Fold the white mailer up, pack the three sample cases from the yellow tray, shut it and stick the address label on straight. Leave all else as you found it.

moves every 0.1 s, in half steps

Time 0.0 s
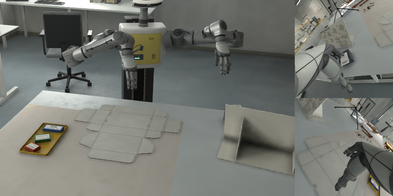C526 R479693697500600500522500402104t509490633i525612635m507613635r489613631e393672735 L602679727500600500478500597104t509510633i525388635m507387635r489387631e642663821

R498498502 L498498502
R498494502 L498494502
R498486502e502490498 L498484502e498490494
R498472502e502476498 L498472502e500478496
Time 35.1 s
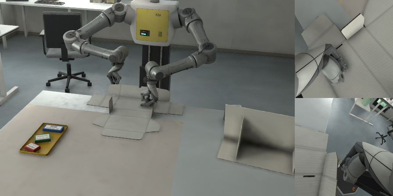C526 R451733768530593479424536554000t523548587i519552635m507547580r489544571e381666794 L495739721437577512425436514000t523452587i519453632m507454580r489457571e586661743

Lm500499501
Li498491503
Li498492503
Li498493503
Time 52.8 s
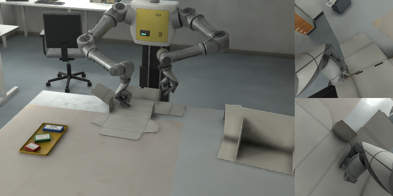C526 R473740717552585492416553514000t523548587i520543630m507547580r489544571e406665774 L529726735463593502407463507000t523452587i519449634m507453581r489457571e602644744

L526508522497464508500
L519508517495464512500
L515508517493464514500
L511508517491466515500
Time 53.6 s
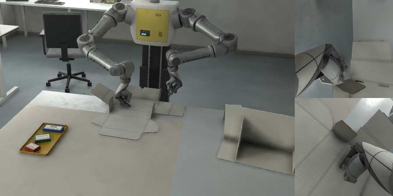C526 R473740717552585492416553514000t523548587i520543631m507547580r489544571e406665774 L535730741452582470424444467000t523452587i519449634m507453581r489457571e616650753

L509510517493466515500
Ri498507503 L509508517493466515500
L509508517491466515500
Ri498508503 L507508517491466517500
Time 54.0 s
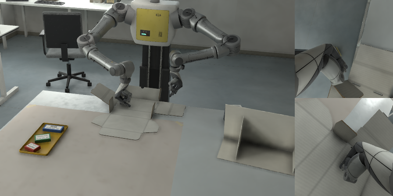C526 R473740717552585492416553514000t523548587i520543631m507547580r489544571e406665774 L537731743453574452441433454000t523452587i519449634m507453581r489457571e622654758

L507510517491466517500
Ri498509503 L507512517491466515500
L503518512491466513500
L499528510491466513500
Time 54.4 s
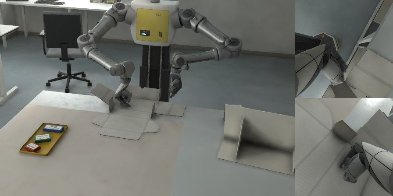C526 R473740717552585492416553514000t523548587i520544630m507547580r489544571e406665774 L538734745459565436462424446000t523452587i519449634m507453581r489457571e626659763

Ri498507503 L494542502489466513500
L487556491487468509500
L484550473488476505500
Ri498506503 L482526452494488502500e475518488
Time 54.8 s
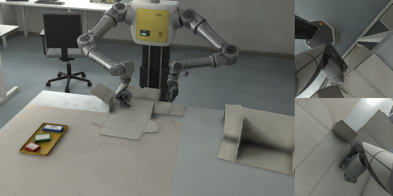C526 R473740717552585492416553514000t523548587i520544630m507547580r489544571e406665774 L536744740469557424478418447000t523452587i519449634m507453581r489457571e623671766

Ri499505503 L488500453496496502500e483492483
Ri499504502 L492480475496500502500e495486490
Ri499504502 L498470498492502503500e506490500
L498460504486502505500e510490503
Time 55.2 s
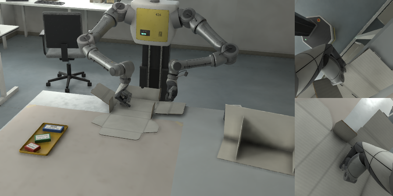C526 R473740717552585492416553514000t523548587i520542630m507547580r489544571e406665774 L535740735468553422480415451000t523452587i519447635m507453581r489457571e622669765

L494456506479500508500i500502499e508494505
L485454507477500508500
L477458508479500508500i500502499
L469464510481500509500i499500500
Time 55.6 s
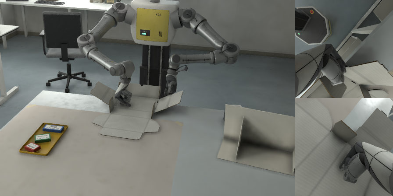C526 R473740718552585492416553514000t523548587i521541629m507547580r489544571e406665774 L532731736465539415486408464000t522452587i519449634m507453581r489457571e623669765

Ri498507503 L465470509486500505500i499499500
L463474511492500501500
Ri498507503 L463480509
L467486510i499498501
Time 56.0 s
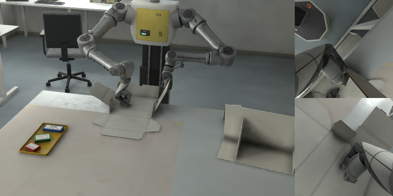C526 R473740717552585492416553514000t523548587i521542630m507547580r489544571e406665774 L525726737465534413487406469000t522452587i519449634m507453581r489457571e618672763

L488496505i499498501
Rm499500500 L516506497
L540522495506500498500e535480517
L552538500516500495500i500501499e537474517
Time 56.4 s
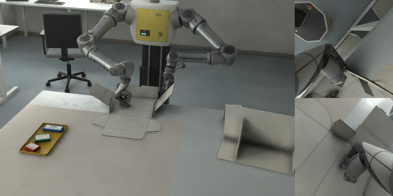C526 R473740717552585492416553514000t523548587i520543630m506547580r489544571e406665774 L529729737465537414486407466000t523452587i518446635m507453581r489457571e620671764

L548542522521500492500e531484516
Rm501500500 L536532553517500493500i499500500e523500520
L522516560508500497500i500501500e513506517
Ri499505503 L509506535i500501500e505504508
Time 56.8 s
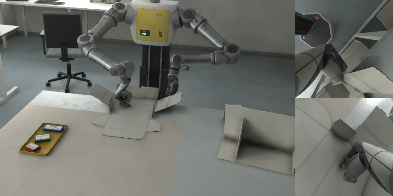C526 R473740717552585492416553514000t523548587i520543630m507547580r489544571e406665774 L536735746467546418483411457000t523452587i518447635m507453581r489457571e626670768

Le500502500
hold
Ri499505502
Ri499505502
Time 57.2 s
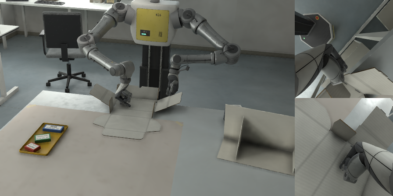C526 R473740717552585492416553514000t522547587i520542630m507547580r489544571e406665774 L536736746467546418483411457000t523452587i519448635m507453581r489457571e626670768

Ri499506502 L500490504502502498500
R500496504i498507503 L499454510506514496500
R500490504i498508503 L499418514510526495500
R500486506500498500500 L499400516511534493500
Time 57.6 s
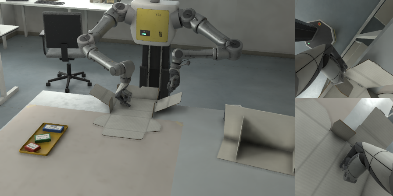C526 R474739718552585492416553514000t523548587i520547632m507547580r489544571e406665774 L536725748459552425475414455000t523452587i519448635m507453581r489457571e628663766

R500484506 L497404514511534491500
R500474504i499503502 L492420505513534489500e500418478
R500462504i500501501 L486440495511534487500
R498458502 L483456487511534485500
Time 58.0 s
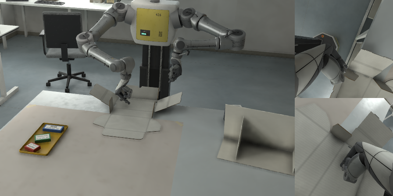C526 R474733718552585492416553513000t523548587i519551634m507547580r489544571e405662773 L534710749447562442456421456000t523452587i519448635m507453581r489457571e629646762

R498458502i500501500 L481466483511532485500
R496454502500500502500i500501500 L477474480509532485500
R490450501502500504500 L478480478509532485500
R480450498501500508500 L478482476509532483500
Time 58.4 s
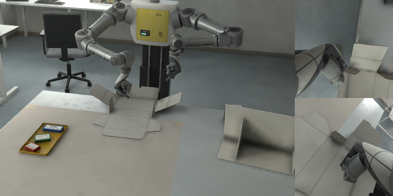C526 R472723718550586493415551513000t523548587i519552634m507547580r489544571e403657772 L530706745444572460438431463000t523452587i519448635m507453581r489457571e623640757

R472448498503500514500 L478482476509532483500
R464450495503500518500 L478482476507530483500
R458450493502500520500 L478482476507530485500
R458450495504500520500 L478482476507530485500
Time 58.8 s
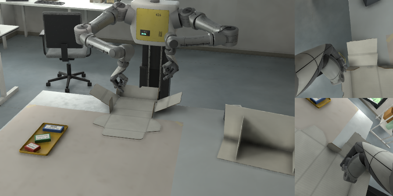C526 R464713716539592494409539514000t523548587i519552634m507547580r489544571e403648770 L526702740446581478423442475000t523452587i519448635m507453581r489457571e615637751

R458450495504500522500e509448487 L476482476509532483500
R460452495504500522500e509430487 L476482478509532483500
R462454495502500520500e513428487 L477484480507528485500
R476468498501500512500e509450493 L487490489505518490500
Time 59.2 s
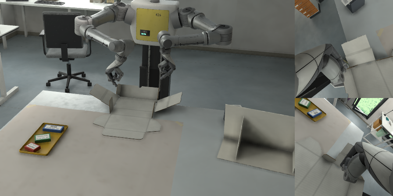C526 R455704715525597496404525515000t523548587i519552634m507547580r489544571e404635768 L521699735453588495413453489000t523452587i519448635m507453581r489457571e605634745

R490486501e506482496 L494494498
hold
hold
hold
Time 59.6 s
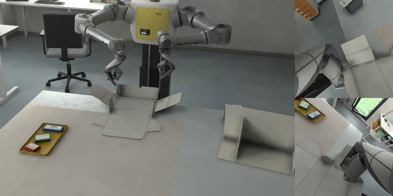C526 R455703715524597496404525515000t523548587i519552634m507547580r489544571e404632768 L521699735453588496412453490000t523452587i519448635m507453581r489457571e603633744

hold
hold
R500498504
hold
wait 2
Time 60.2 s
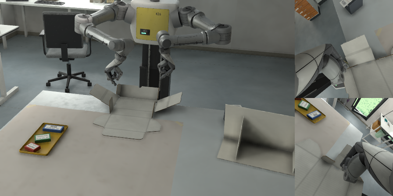C526 R455703715524597496404525515000t523548587i519552634m507547580r489544571e404632768 L521699735453588496412453490000t523452587i519448635m507453581r489457571e603633744

Lt500500502i500497501
Lt498501516i499482504m500499512r500501505
Lt494517539i500461504m499488534r499498528
Lt488546544i504452501m499457550r498477552
Lt489553530i505460497m500443542r497438553
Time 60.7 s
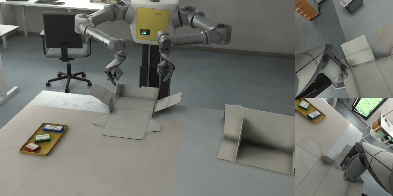C526 R455703715524597496404525515000t523548587i519552634m507547580r489544571e404632768 L521699735453588496412453490024t517467625i519412639m505441616r488455600e603633744

Li503478496m501454519r499438532
Lt497520498i504489497m501476503r502458508
Lm501487499r502481498
Lr501491499
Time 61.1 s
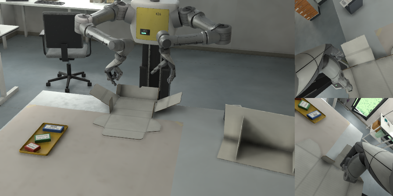C526 R455703715524597496404525515000t523548587i519552634m507547580r489544571e404632768 L521699735453588496412453490102t509509633i524389635m506393635r489393632e603633744

Rt500500501i500502501 Lr500494499
Rt499501512i499514504m499500508r500499503 Lm500498500
Rt495487536i500532505m498506528r499499520
Rt489460546i503544502m498533549r498522550
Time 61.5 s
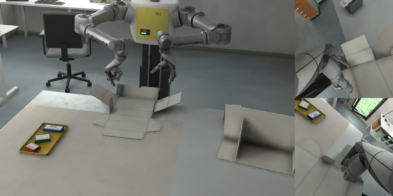C526 R455703715524597496404525515000t521548601i518567638m507547591r489542577e404632768 L521699735453588496412453490104t509510633i525388635m507387635r489387631e603633744

Rt488447534i505539499m497556545r498551556
Rt492457512i506532495m498552526r499563539
Rt496476498m503536506r501549512
Rt499490498m503517500
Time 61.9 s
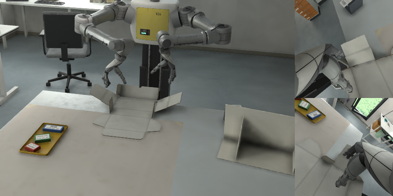C526 R455703715524597496404525515094t509495634i524607636m504604636r487602634e404632768 L521699735453588496412453490104t509510633i525388635m507387635r489387631e603633744

Rr501511498
hold
B505499507
B515498519
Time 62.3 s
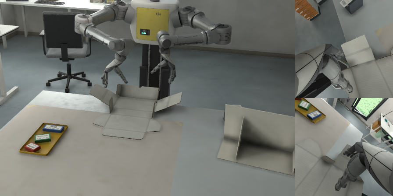C526 R455703714524597496404525514104t509490633i524609636m506613635r488613632e404632767 L522699735453588495412453490104t509510633i525388635m507387635r489387631e604633744

B526497531
B531497536
B528497533
B518498522
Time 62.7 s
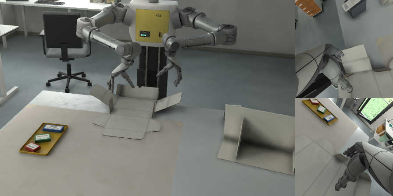C526 R467704697525597499403525505104t509490633i524609636m506613635r488613632e411632746 L531700724454588491414453481104t509510633i525388635m507387635r489387631e612633743

hold
L498490520
hold
hold
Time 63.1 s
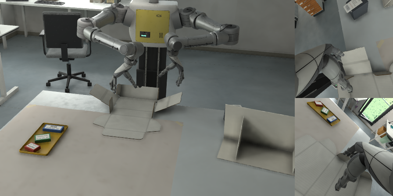C526 R469702698525597499403525504104t509490633i524609636m506613635r488613632e412632743 L533699726454588490414453480104t509510633i525388635m507387635r489387631e614633743

R499506492502500500500
hold
hold
hold
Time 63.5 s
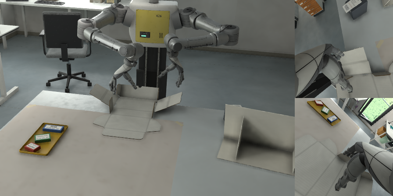C526 R469704696524597500403524504104t509490633i524609636m506613635r488613632e412632743 L533700724454588491414453480104t509510633i525388635m507387635r489387631e613633743

R499494508
hold
R498500500t501504501i500502499m500499500r500499500 L498500502498500500500t501496501i500504501m500502500r500502500
R488506497508502503500t501507501i500499500m500495500r500496500 L495508516488506497500t501492501i500507501m500505500r500505500
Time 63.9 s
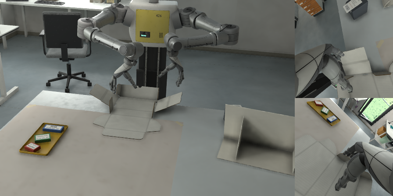C526 R469703696524597499403524504104t509491633i524608636m506613635r488613632e412632743 L533699725454588490414453480104t509509633i525389635m507388635r489387631e613633743

R474514494516502505500t502510501i500496500m500492500r500492500e517498493 L491514535477510492500t502490500i500510500m500509500r500508500
R466516493519502508500t502510500i501494499m500490500r500490500e523494492 L488516547471512490500t502489500i500510500m500510500r500510500
R464514493521502508500t502510500m500489500r500489500e527498490 L488516547471514492500t502490500i500510500m500511500r500511500
R466516493521504508500t502509500m500489500r500489500e527500492 L486516547471514492500t502490500i500510500m500511500r500511500
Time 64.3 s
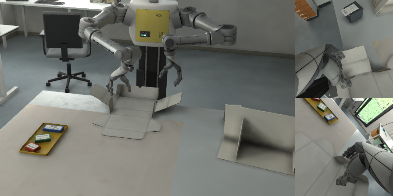C526 R463706695520597512402519508081t511503634i525599637m506602635r489602632e416631742 L531703732457587477410456497080t511496634i525402636m507399635r489399631e609633741

R467520491519504508500t502510500i500498499m500489500r500489500e531502490 L488520547471514490500t502489500i500511500m500511500r500511500
R467514489519502508500t502510500i500494500m500489500r500489500e535506489 L489516545469514490500t502489500i500511500m500511500r500511500
R467516491521502508500t502510500i500491500m500489500r500489500e541510491 L489518545471514492500t502489500i500511500m500511500r500511500e436512475
R466518493521502508500t502510500i500490500m500489500r500489500e543512489 L488518547471512492500t502490500i500511500m500511500r500511500e420506472
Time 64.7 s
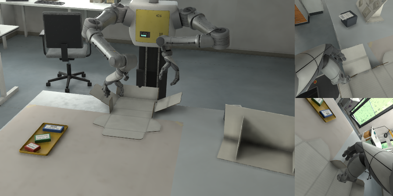C526 R455711693515595528402512513059t513515634i525594636m506588636r489588632e422632740 L528707740459583462409463516053t513483634i525415636m507413635r489413631e598637736

R467516491519504508500t501509500i500490500m500489500r500489500e545518489 L489518545471512490500t501491501i500506500m500511500r500511500e402502470
R467518491519504508500t501508500i500490500m500495500r500494500 L489520545471514490500t501493501i500506500m500505500r500505500e390508476
R469516492517502507500t500502500i500489500m500495500r500494500 L489518543471512490500t500498500i500504500m500505500r500505500e387516479
R480512496512500507500t500502500i500494500m500496500 L494510530480508494500i500501500m500501500e425512490
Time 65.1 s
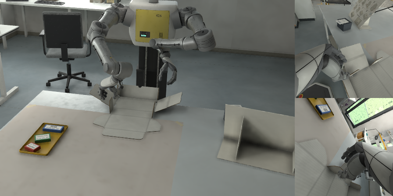C526 R448714691512590541402505517039t514525634i525581636m506578636r489578632e430636738 L526710749460575448409474532035t514474635i525424636m507422635r489422631e575639730

R492504501t500502500i500494500 Lt500495499i500504499m500503500
Rt500503499i500497499m500499499 L502500504t500499500i500501500m500501500
Rt501512497i499492498m500497498 Lt500498500i500503500
Rt500499500i500499500m501500500 Lt500501500i500499500
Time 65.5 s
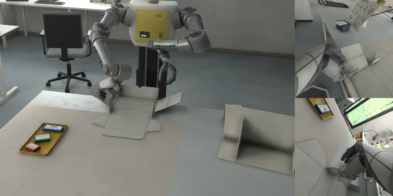C526 R447715691510590543401503517030t515529633i525575635m506574635r489575632e432637738 L526711750460574446409476534031t515472634i525426635m507425635r489424631e571640730

R500498504t500505499i500496499m500498500 Lt500501500
R499504508t499496502i500501501m500500501r500497500 L496504500t500498500i500502500m500503500r500503500e500490498
R503518514t500501500i500499500 L491516491t500497500m500501500e490480495
R505530518t501511497i499493499m500497499 L487524483t501486497i499508498m500503499e478474498
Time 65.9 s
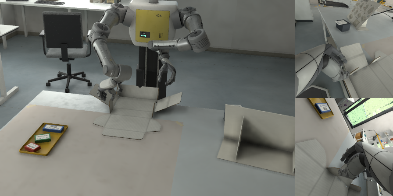C526 R447717692510590543401503517028t515529634i525573635m506573635r489573632e431638738 L525713749460574446409476534028t515471634i525428635m507427635r489427631e569639730

R504536520t500501500i500499500m500498500 L486528479t500499500i500501500m500502500e474468496
R504536522500502498500t500506499i500497499 L484530479t500494498i500504499m500503499e470472498
R504534522t499493502i501503501m500501501 L483530481t499506501i500497501m500501500e468474498
R504534520t499496501 L485528481502500498500t499504501e474480500
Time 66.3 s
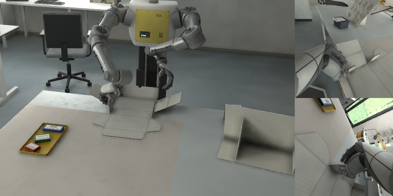C526 R448725696511590543402504518020t516535633i525569634m506571635r489572632e430642739 L521719744460574446409476534019t516465633i525432635m507429634r489427631e562634729

R504534520 L485526481i500497501m500499501
R505528518 L489522485
L496512494
hold
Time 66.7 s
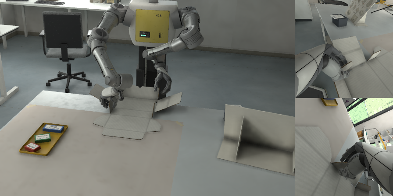C526 R449731699511590543402504517025t515530634i525571635m506572635r489572632e429645740 L519724741461575447409476534026t515470634i525428636m507428635r489427631e560634729

R502496502
hold
hold
Rt500501500i500499500m500499500r500498500 Lt500499500i500502500m500502500r500501500
Rt501504500i500495500m500495500r500494500 Lt501495500i500505500m500505500r500505500
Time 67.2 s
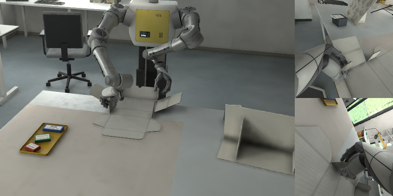C526 R449730699511590543402504518024t515531634i525571635m506572635r489571632e429645740 L519724741461575447409476534025t515470634i525429636m507429635r489428631e560634729

L500498502i500505500m500505500
Rt501504500i500495500m500495500r500494500 Li500506500m500505500r500505500
Rt500503500i500495500m500495500r500494500 Lt501497500i500506500m500505500r500505500
Rt500503500i500495500m500495500r500494500 Lt500497500i500506500m500505500r500505500
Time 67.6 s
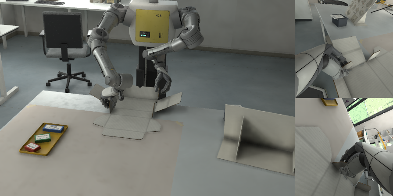C526 R449730699511590543402504518013t516535634i525564636m506565635r489563632e429645740 L519724741461575447409476534012t516465634i525437636m507436635r489435631e560634729

Rt500503501i500495500m500495500r500494499 Lt501497501i500506500m500505500r500505500
Rt500503501i500495500m500495500r500494499 Lt501497501i500506500m500505500r500505500
Rt501504500i500495500m500495500r500495500 Lt501496500i500506500m500505500r500505500
Rt501506500i500494500m500495500 Lt501494500m500506500r500505500
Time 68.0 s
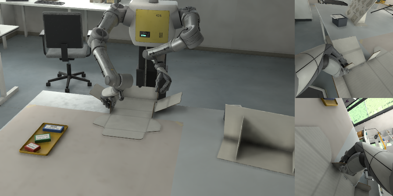C526 R449730699511590543402504518003t517539635i525558636m506559636r489557632e429645740 L519724741461575447409476534003t516462635i525443636m507442636r489441631e560634729

Rt501506500m500495500r500498500 Lt500497499i500503499m500501500r500505500
Rt501505498i499497498m500499499 L500500502t501486495i498508496m500502498r500507500
Rt502518492i497491495m500496497r500496498 Lt503474489i496515493m499505496
Rt504530485i496485492m499493495r500495498 L500498504t504465483i495521490m499509495
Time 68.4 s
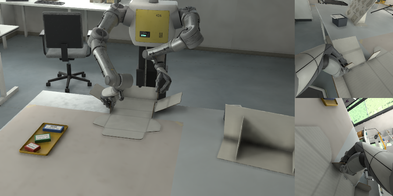C526 R449730699511590543402504517000t517541634i524556635m506556635r489556631e429645740 L519724740461575447409476534000t517459634i524443636m506444634r489446632e560634729

R502498502t504534483i496483491m499491495r500494497 L498498504t504467484i496521490r500506497
Rt504532484i497483492 Lt504467484i496522490r500507497
Rt503532484 Lt504467484i496521490
R502498504t504532484 Lt503467484
